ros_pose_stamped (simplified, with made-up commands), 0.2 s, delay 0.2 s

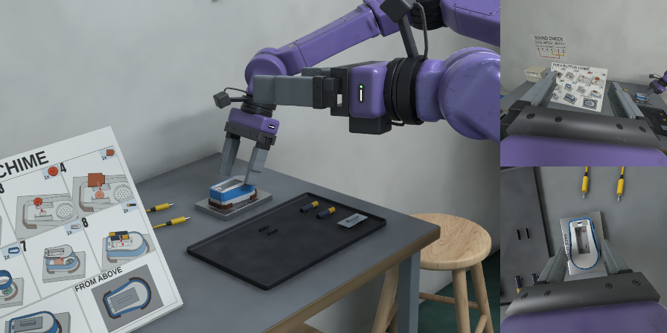R 646 -287 62, 27 34 -90, 81 -59 2, 62. L 472 324 426, 92 -39 -8, -40 -90 -17, 94. Base. Camera 375 1195 684, 15 -91 -37, -99 -15 -4
right_pose: {position: {x: 0.6463, y: -0.2866, z: 0.0619}, orientation: {x: -0.868, y: -0.444, z: -0.201, w: 0.091}}
right_gripper: {position: 0.0620}
left_pose: {position: {x: 0.4725, y: 0.3245, z: 0.4257}, orientation: {x: 0.704, y: -0.207, z: 0.675, w: 0.078}}
left_gripper: {position: 0.0940}
base: {forward: 0.0000, left: 0.0000, turn_left: 0.000}

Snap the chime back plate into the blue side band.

right_pose: {position: {x: 0.6569, y: -0.2739, z: 0.0703}, orientation: {x: -0.863, y: -0.439, z: -0.223, w: 0.113}}
left_pose: {position: {x: 0.4723, y: 0.3246, z: 0.4257}, orientation: {x: 0.704, y: -0.207, z: 0.675, w: 0.078}}
base: {forward: 0.0000, left: 0.0000, turn_left: 0.001}
